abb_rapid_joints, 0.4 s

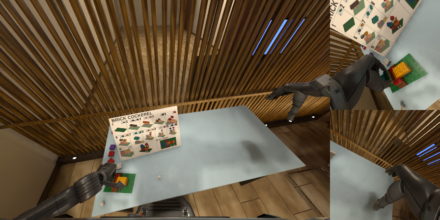R joints 32 101 -22 110 -88 60 -162, 393 -470 444, 0 0 -100, 100 0 0, 96, tips 15 -12 123, 21 106 124, 4 106 125, -13 107 122, -28 104 102. L joints -22 57 -30 133 2 -69 54, 217 280 89, -16 16 -97, -99 3 16, 15, tips 15 -26 124, 15 -67 125, 7 -45 63, -10 -43 56, -22 -42 51. Torso joints 386. Base. Head 0 46. Camera 69 -1 759, 70 0 -72, 0 -100 0
T_ROB_R: MoveAbsJ [31.5,101.5,-22.2,110.2,-88.2,60.2,-162.1], vmax, fine, tool0;
T_ROB_R: g_MoveTo 96.0;
T_ROB_R: Set_thumb [15.0,-12.0,123.1];
T_ROB_R: Set_index [21.1,105.6,124.2];
T_ROB_R: Set_middle [4.0,106.3,125.3];
T_ROB_R: Set_ring [-12.5,106.7,121.6];
T_ROB_R: Set_little [-28.1,104.4,102.2];
T_ROB_L: MoveAbsJ [-22.2,57.1,-29.6,133.3,2.3,-69.0,53.5], vmax, fine, tool0;
T_ROB_L: g_MoveTo 14.6;
T_ROB_L: Set_thumb [15.3,-26.2,124.1];
T_ROB_L: Set_index [15.2,-66.9,125.0];
T_ROB_L: Set_middle [6.6,-44.7,62.9];
T_ROB_L: Set_ring [-10.0,-43.0,55.9];
T_ROB_L: Set_little [-21.8,-42.1,51.0];
Set_torso [385.6];
Set_base [0.0,0.0,0.0];
Set_head [0.0,45.9];

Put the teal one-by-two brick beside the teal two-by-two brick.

T_ROB_R: MoveAbsJ [31.6,101.5,-22.5,110.3,-88.2,60.0,-162.0], vmax, fine, tool0;
T_ROB_L: MoveAbsJ [-31.7,62.3,-24.9,132.3,-3.7,-54.3,63.4], vmax, fine, tool0;
T_ROB_L: g_MoveTo 0.0;
T_ROB_L: Set_thumb [17.3,-46.6,118.2];
T_ROB_L: Set_index [18.2,-46.9,119.0];
T_ROB_L: Set_middle [6.6,-44.8,63.0];
T_ROB_L: Set_ring [-10.3,-42.5,56.1];
T_ROB_L: Set_little [-21.2,-41.3,51.7];
Set_torso [386.7];
Set_head [-0.1,45.9];
